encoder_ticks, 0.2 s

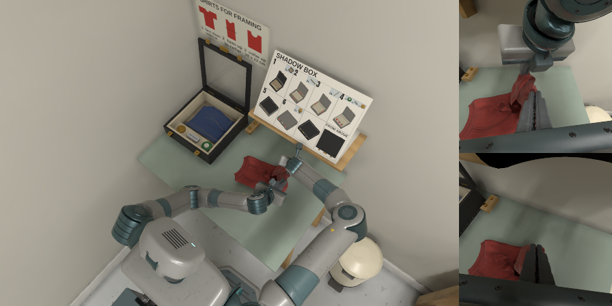R joints 88 14 -115 82 -115 40 -108, 753 34 146, 43 30 -85, 28 -94 -20, 3. L joints 35 10 -59 115 -10 -97 64, 633 -1 178, 78 0 -62, 7 -99 8, 3. Torso joints 824. Base. Camera 61 -284 1565, 35 36 -87, 61 -79 -9
3053,2207,737,2983,740,2501,817,3,2441,2162,1377,3353,1936,940,2772,3,824,0,0,2048

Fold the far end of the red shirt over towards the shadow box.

3045,2227,733,2981,741,2480,796,0,2442,2132,1361,3312,1909,944,2783,2,824,0,0,2048
